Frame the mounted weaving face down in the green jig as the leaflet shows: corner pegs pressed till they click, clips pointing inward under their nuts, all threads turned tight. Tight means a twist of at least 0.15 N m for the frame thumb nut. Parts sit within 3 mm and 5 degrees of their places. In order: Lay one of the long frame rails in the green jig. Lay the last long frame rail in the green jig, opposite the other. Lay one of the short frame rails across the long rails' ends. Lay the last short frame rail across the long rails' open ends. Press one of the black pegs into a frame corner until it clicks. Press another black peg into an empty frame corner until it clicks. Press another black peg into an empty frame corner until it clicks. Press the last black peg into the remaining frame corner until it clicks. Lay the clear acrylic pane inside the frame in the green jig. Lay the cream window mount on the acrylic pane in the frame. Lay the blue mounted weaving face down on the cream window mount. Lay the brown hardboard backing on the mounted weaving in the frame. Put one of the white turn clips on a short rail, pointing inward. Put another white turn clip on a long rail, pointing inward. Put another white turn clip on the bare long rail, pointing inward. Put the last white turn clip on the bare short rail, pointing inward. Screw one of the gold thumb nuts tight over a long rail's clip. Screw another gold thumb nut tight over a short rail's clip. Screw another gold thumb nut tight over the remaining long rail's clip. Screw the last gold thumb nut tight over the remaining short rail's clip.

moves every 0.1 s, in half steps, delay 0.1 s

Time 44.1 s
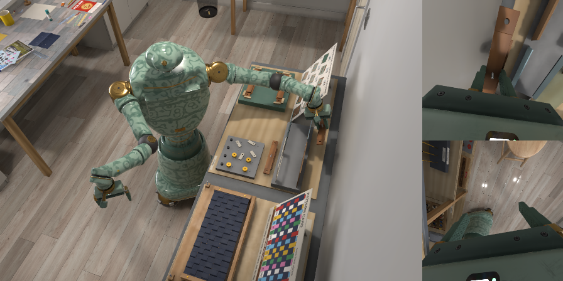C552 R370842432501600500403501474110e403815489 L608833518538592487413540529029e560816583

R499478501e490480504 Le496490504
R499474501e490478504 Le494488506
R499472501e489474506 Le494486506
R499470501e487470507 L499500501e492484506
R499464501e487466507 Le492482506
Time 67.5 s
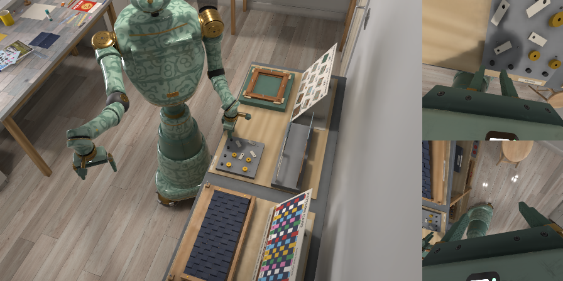C552 R370785432501600500403501474110e384756497 L499863537500600500467500406033e482818606

hold
hold
hold
hold
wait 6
L501508501
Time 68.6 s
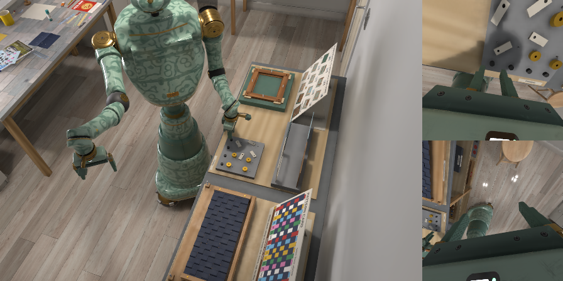C552 R370785432501600500403501474110e384756497 L499863537500600500467500406033e482818607

L501520501500498497500
L500538503
L500548503
L500544503
L500528500
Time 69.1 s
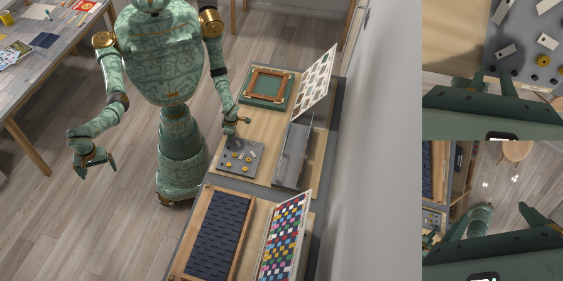C552 R370785432501600500403501474110e384756497 L500873537501600500468501405033e486817608

L499514501
hold
hold
L500498500
L500498500500500500474
hold
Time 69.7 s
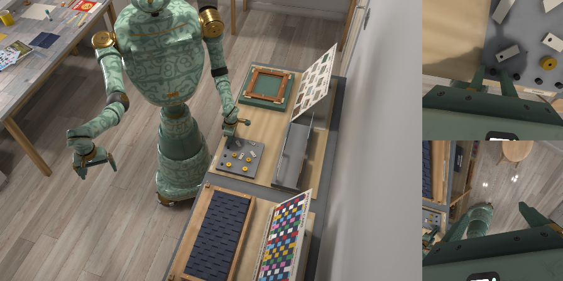C552 R370785432501600500403501474110e384756497 L499875537501600500467500405033e486817608

hold
L500500500
hold
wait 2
L500480500
L503460506
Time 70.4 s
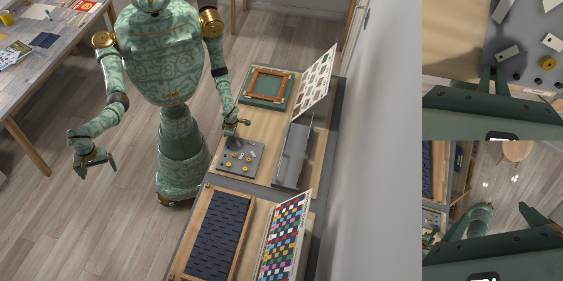C552 R370785432501600500403501474110e384756497 L499873537501600500467500405013e486817608

L518448527e497498520
L538446552
L562460579
L575480597
L579490604
